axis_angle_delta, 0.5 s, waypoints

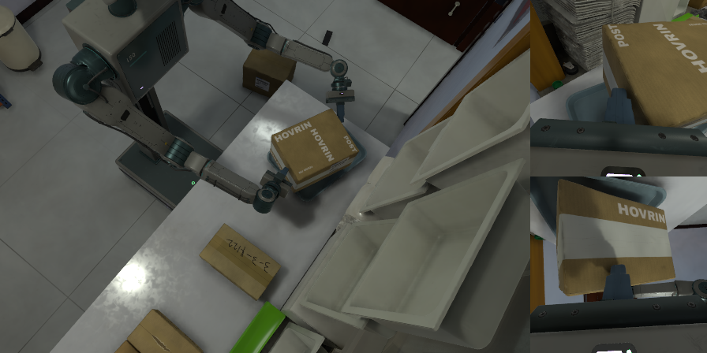R 649 80 190, -10 86 -50, -99 -11 1, 0. L 703 410 194, 60 -64 -47, -73 -68 -1, 0. Camera 834 -462 1614, -15 31 -94, 80 59 7

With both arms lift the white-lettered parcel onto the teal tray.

right position: 4.3 6.2 0.0; rotation: 0.18 -0.09 -0.98 6.0; gripper: 0.0
left position: -1.1 4.4 -0.1; rotation: -0.09 -0.01 1.00 9.2
